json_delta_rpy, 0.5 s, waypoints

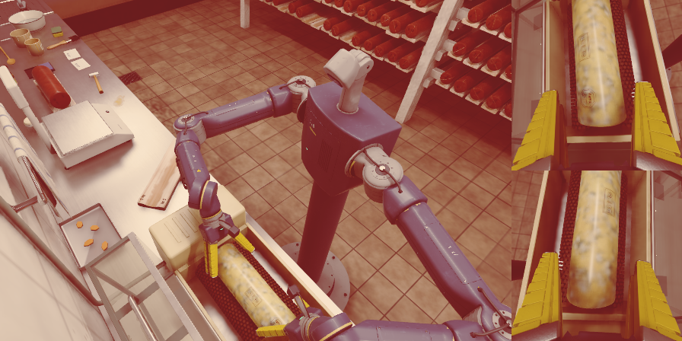R 521 196 149, -9 57 -82, 97 23 5, 110. L 467 409 151, 21 -55 -80, -97 -23 -10, 110. Camera 663 657 1102, -29 -60 -74, -90 43 0

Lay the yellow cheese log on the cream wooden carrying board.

{"right": {"position": {"x": -4.4, "y": 11.2, "z": -47.9}, "rotation": {"roll": -0.1, "pitch": 1.2, "yaw": 0.1}}, "left": {"position": {"x": 5.4, "y": -16.2, "z": -49.0}, "rotation": {"roll": 0.0, "pitch": -0.5, "yaw": 0.1}}}
